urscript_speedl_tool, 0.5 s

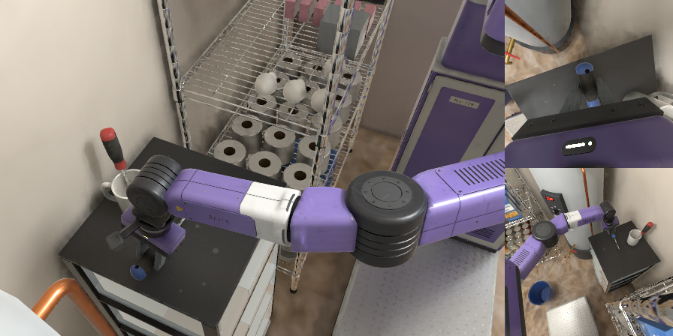R -207 789 405, -23 97 3, -85 -21 49, 33. Camera 840, 0 78 63, 100 0 0

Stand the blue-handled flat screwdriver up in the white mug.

speedl(in_tool([0.011, 0.047, -0.137, -0.16, 0.67, 0.25]), a=5)
rq_move(200)
